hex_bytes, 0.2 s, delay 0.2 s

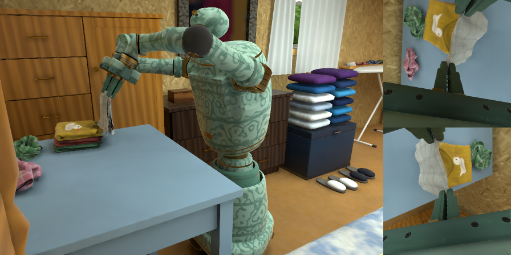R -346 191 1125, -42 84 -34, -73 -54 -43, 3. L -299 191 1037, -51 84 -20, 73 54 42, 4. Base. Camera 1204, 0 30 95, 100 1 0

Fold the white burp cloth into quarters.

8047FD80D7E37F77F4FD67F980B80D8287FD809FFF800800800
